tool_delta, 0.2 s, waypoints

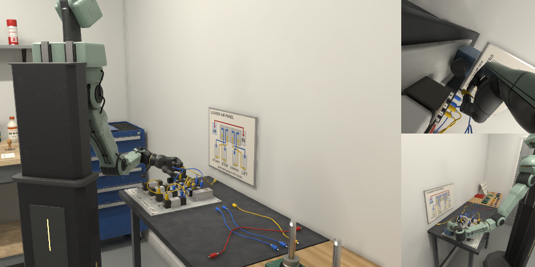R -102 579 1886, 59 21 -78, 78 8 62, 1, tips 25 41 129, 24 67 131, 8 54 75, -14 52 67. Base. Camera 651, 0 19 98, 100 0 0

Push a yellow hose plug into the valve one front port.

R505500500500500500499t501514492i502487493m500500501r500500501 B500500501
